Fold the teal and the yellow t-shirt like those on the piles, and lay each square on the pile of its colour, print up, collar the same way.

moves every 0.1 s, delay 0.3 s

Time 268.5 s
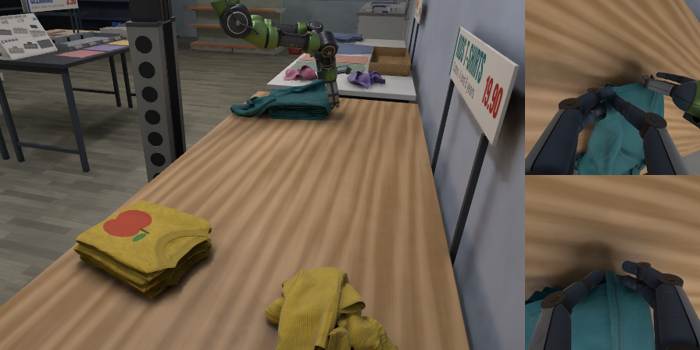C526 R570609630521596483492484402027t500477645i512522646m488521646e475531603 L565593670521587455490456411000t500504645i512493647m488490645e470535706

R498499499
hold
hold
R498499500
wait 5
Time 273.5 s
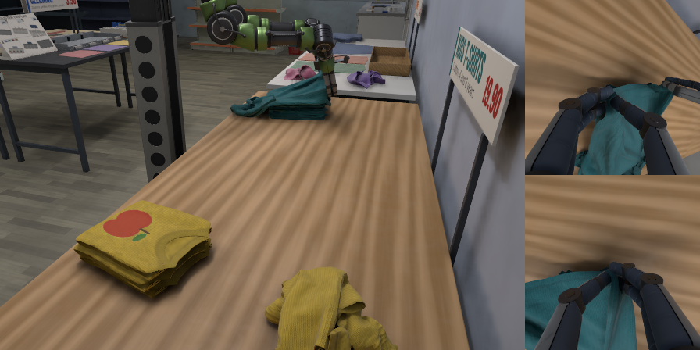C526 R566594624529595514496516401000t500495646i512504647m488506648e462536595 L564587674527584453488455411000t500504645i512493647m488490645e466536707

R477457478509500486500 L487470505500497489500
R474457483505501485500 L482464505500496486500
R472458487504502483500 L477459506501496484500
R470460490502502483500 L472457506501495483500
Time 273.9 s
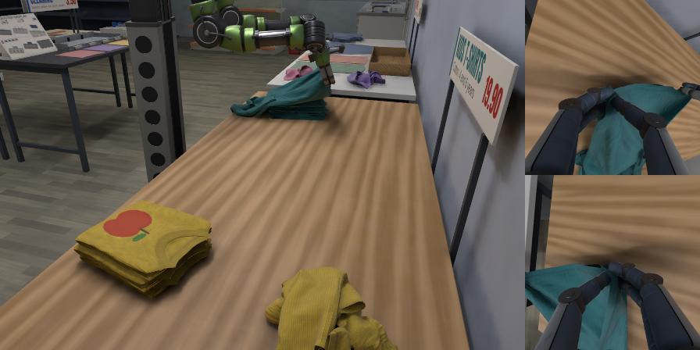C526 R561581616540587530501533405000t500495646i512504647m488506648e451538592 L563581676535581453486455412000t500504645i512493647m488490645e458538706

R468461492501503483500 L469457505502495483500
R466462494500503484500 L467459504502495483500
R463463496499503484500 L464461504502496484500
R461465498498504485500 L462463503502496484500
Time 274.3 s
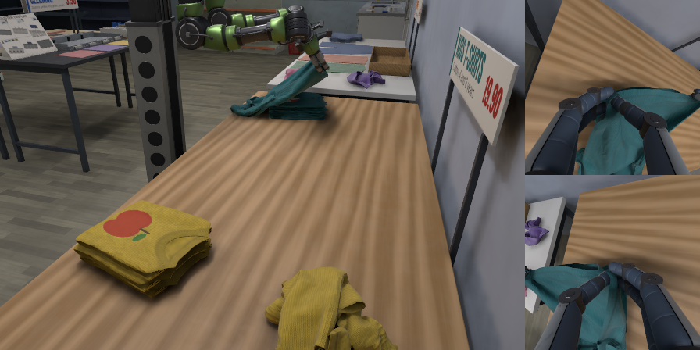C526 R552567612556576533506536407000t500495646i512503647m488506648e436539594 L556568678551575457483460410000t500504645i512493647m488490645e443539704

R460467500497504486500 L460467502502496486500
R464473501497504488500 L464473501502496488500
R471479502497503491500 L470479501502497491500
R482488501 L481487501
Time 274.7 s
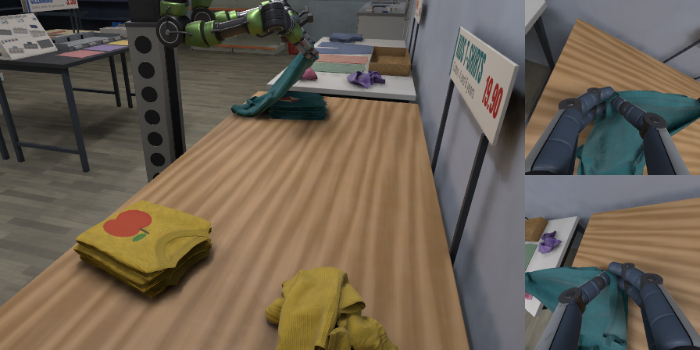C526 R541555610570565530508534406000t500495646i512503647m488506648e418537599 L545555679565565461480465408000t500504645i512493647m488490645e425537701

R491494501 L491494500501499497500
R498498500500500499500
hold
hold
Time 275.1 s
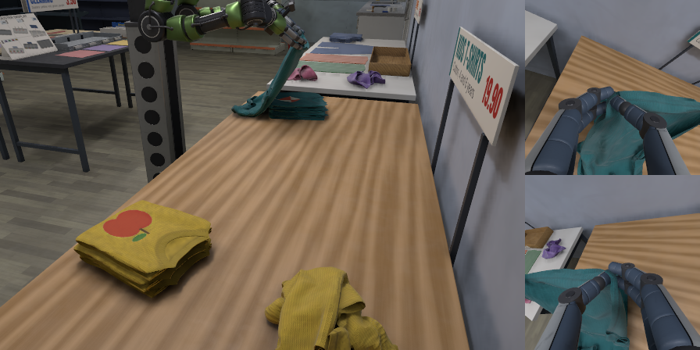C526 R532548610576559525508530405000t500495646i512503647m488506648e409534602 L535548679573559465480469407000t500504645i512493647m488490645e415534699

hold
hold
hold
hold
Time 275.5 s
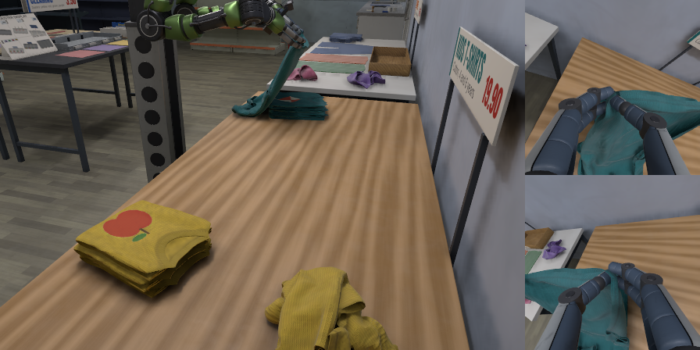C526 R532548610577559526509530405000t500495646i512503647m488506648e408534602 L536548679573559466480470407000t500504645i512493647m488490645e414534699

hold
hold
B499500500
B493500499
B482500498
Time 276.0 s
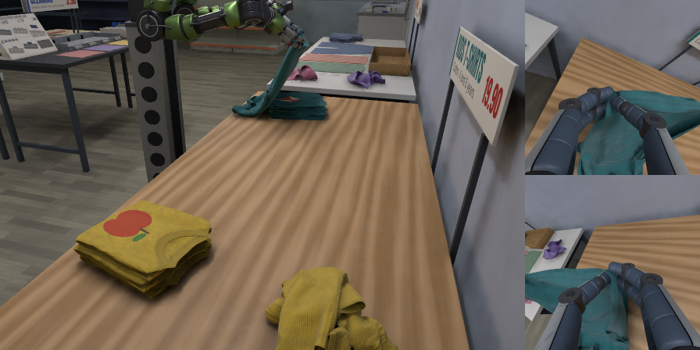C526 R532548610577559526509530405000t500495646i512503647m488506648e408534602 L535548679573559466480470407000t500504645i512493647m488490645e414534699

B469501496
B458502494
B449502493
B442502492
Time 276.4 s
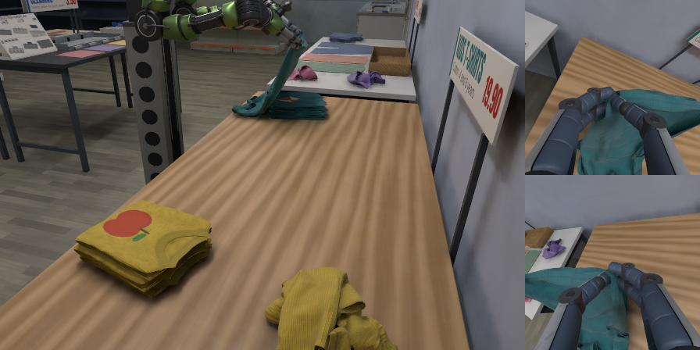C526 R527549610577559525508530405000t500495646i512503647m488506648e401534603 L531549679573559465480470407000t500504645i512493647m488490645e408534699

B436503491
B432503491
B431503491
B432503491
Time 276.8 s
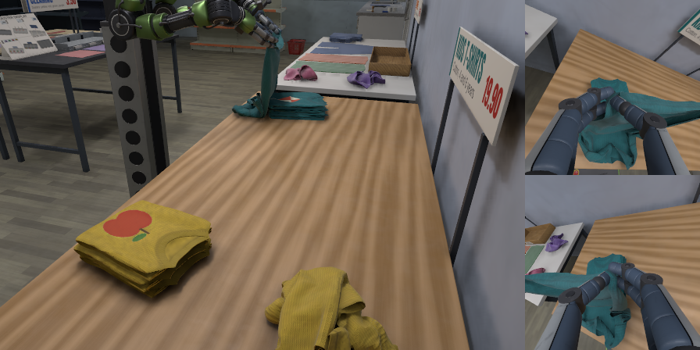C526 R500548610578559523506530405000t500495646i512503647m488506648e377534606 L506548679572559463478470407000t500504645i512493647m488490645e386534702

B435503490
B439503491
B446502493
B454502494
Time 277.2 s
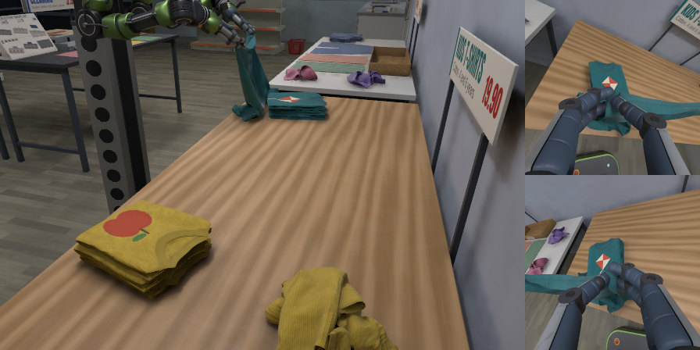C526 R471548611578559521503530405000t500495646i512503647m488506648e348534609 L479548679571559462475470408000t500504645i512493647m488490645e359534705

B464501495
B475501496
B488500498
B497497499
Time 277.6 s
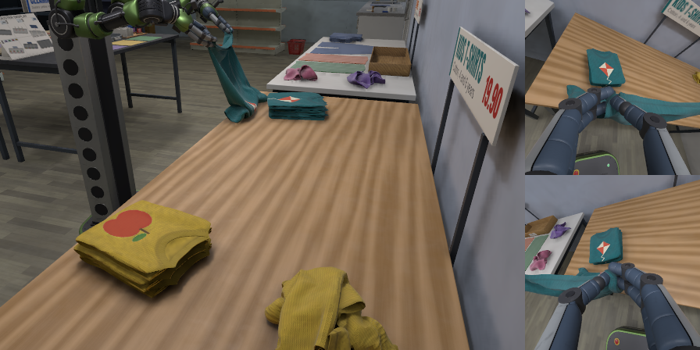C526 R450547612579558520502530405000t500495646i512503647m488506648e327534613 L459547680571559460473470408000t500504645i512493647m488490645e341534708

B500489498
B499478495
L498499497 B497467491
B496457489
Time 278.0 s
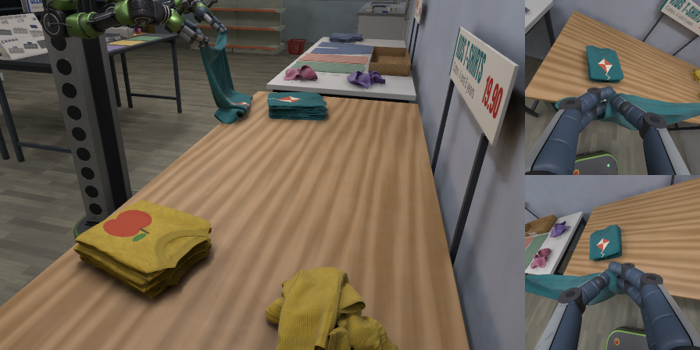C526 R447548611579559519501530405000t500495646i512503647m488506648e324534612 L457548679570559460473469409000t500504645i512493647m488490645e338534707

B495449487
B495442486
B494437484
B494434483
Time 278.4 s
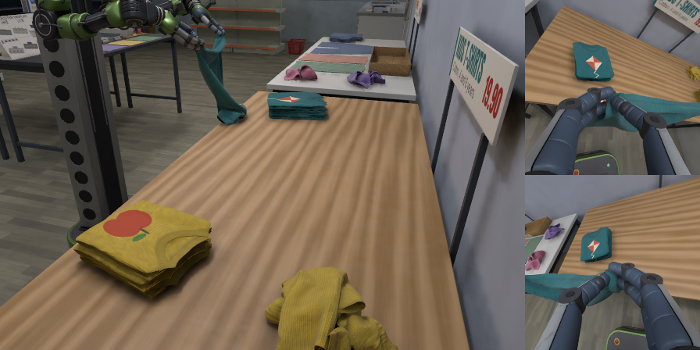C526 R442548591579559517498530405000t500495646i512503647m488506648e319534596 L453548659569559458470470409000t500504645i512493647m488490645e335534691

B494433483
B495435484
B495438484
B495442485
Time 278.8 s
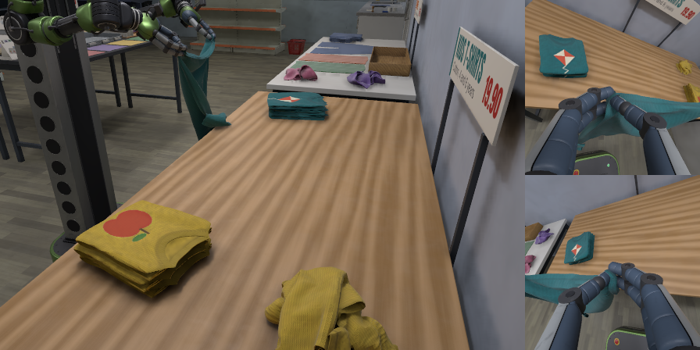C526 R433548559580559513494530405000t500495646i512503647m488506648e310534571 L447548627567559455466470411000t500504645i512493647m488490645e331534665

B495449487
B496457489
B498467491
B499478494
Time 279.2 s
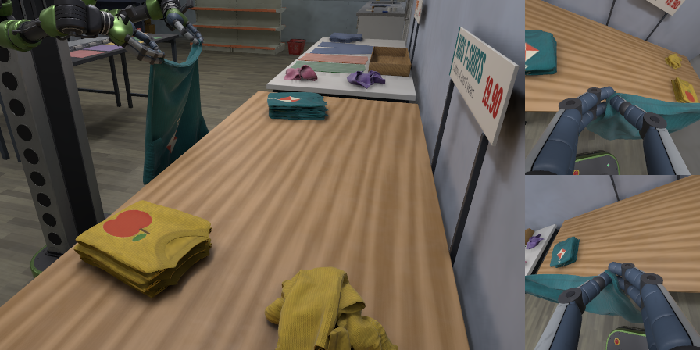C526 R423548531580559510490530405000t500495646i512503647m488506648e300534548 L440548597565559452462470412000t500504645i512493647m488490645e325534641

B499489498
hold
hold
hold
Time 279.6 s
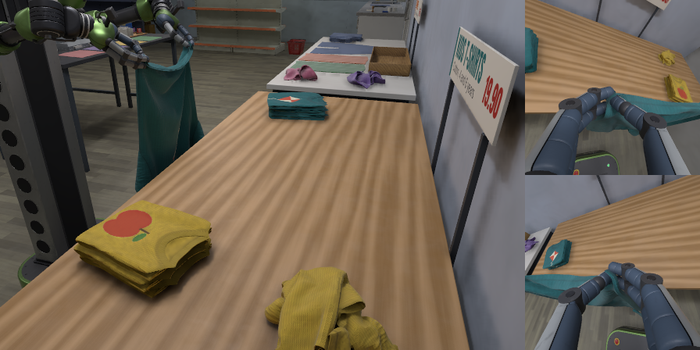C526 R418548519581559509488530406000t500495646i512503647m488506648e296534539 L437548585564559451461470413000t500504645i512493647m488490645e323534631

hold
hold
hold
hold
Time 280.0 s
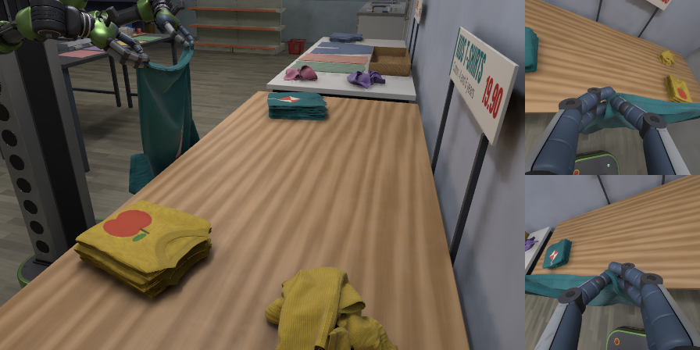C526 R419548521580559508488530405000t500495646i512503647m488506648e296534539 L437548587564559450461470413000t500504645i512493647m488490645e323534632

hold
hold
hold
hold
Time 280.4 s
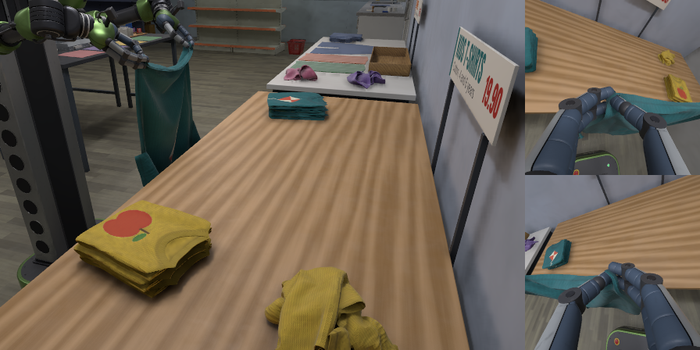C526 R418548520581559508488530405000t500495646i512503647m488506648e296534539 L437548586564559451461470413000t500504645i512493647m488490645e323534632

hold
hold
hold
R499500500 L499500500
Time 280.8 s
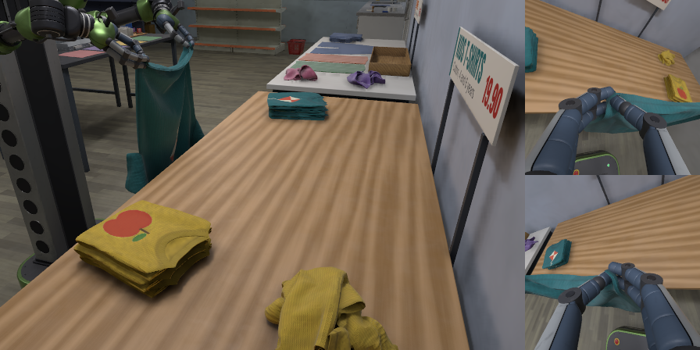C526 R418548520581559508488530405000t500495646i512503647m488506648e296534539 L437548587564559451461470413000t500504645i512493647m488490645e323534632

R499504500e500504500 L499504500e500504500
R499510500e500511500 L499510500e500511500
R499518500e500519500 L499518500e500519500
R499525500e500524500 L500525500e500525500
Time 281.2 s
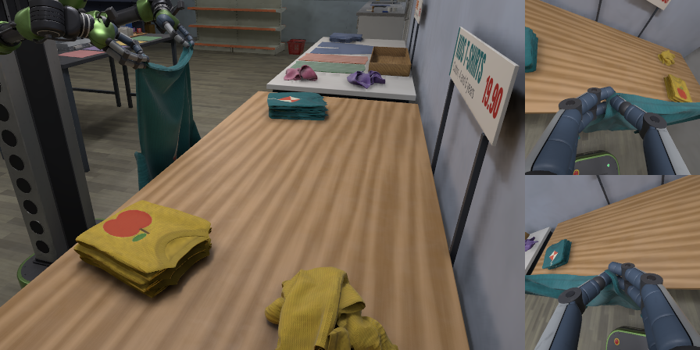C526 R418548520581559508488530405000t500495646i512503647m488506648e296534539 L437548586564559451461470413000t500504645i512493647m488490645e323534632

R500532500e499527500 L500532500e500527500
R500533500e499527500 L500533500e499528500
R500531501e499527500 L499531501e499527500
R499528501e499527500 L499528501e500527500
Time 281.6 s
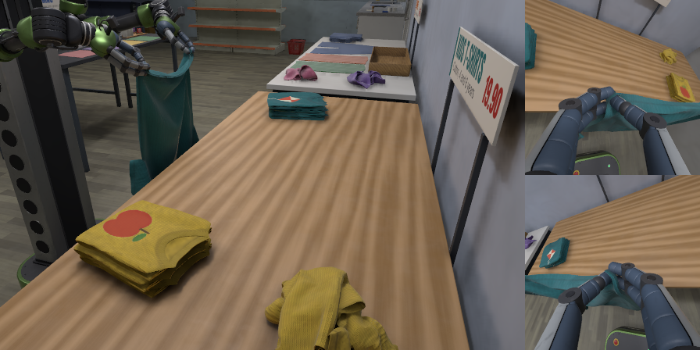C526 R418556520580559508488530405000t500495646i512503647m488506648e296541539 L437556586564559451461470413000t500504645i512493647m488490645e323541632

R499527501e500527500 L499527501e500527500
R499526500e500527500 L499525500e500527500
R499526500e500527500 L499525500e500527500
R499526500e500527500 L500526500e500527500
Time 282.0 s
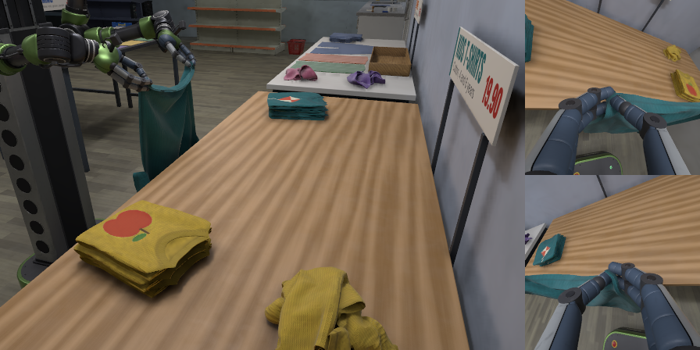C526 R418566520581559508488530405000t500495646i512503647m488506648e296550539 L437566587564559451461470413000t500504645i512493647m488490645e323550632

R499526500e500527500 L500526500e500527500
R499526500e500527500 L500527500e500527500
R499526500e500527500 L499526500e500527500
R499526500e500527500 L499526500e500527500
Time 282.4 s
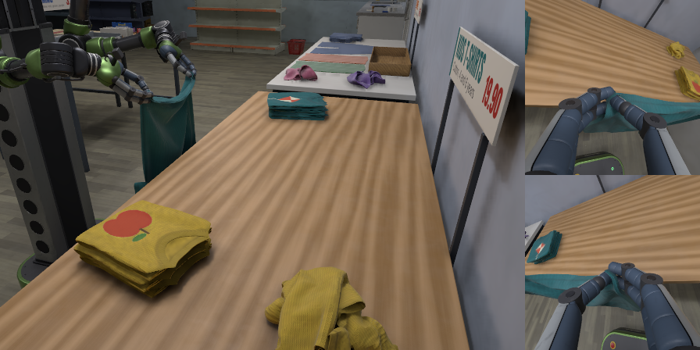C526 R418574520581559508488530405000t500495646i512503647m488506648e296558539 L437575586564559451461470413000t500504645i512493647m488490645e323559632

R500526500e500527500 L499526500e500527500
R500523500e501527500 L499523500e501527500
R500518500e501526499 L499518500e501526500
hold
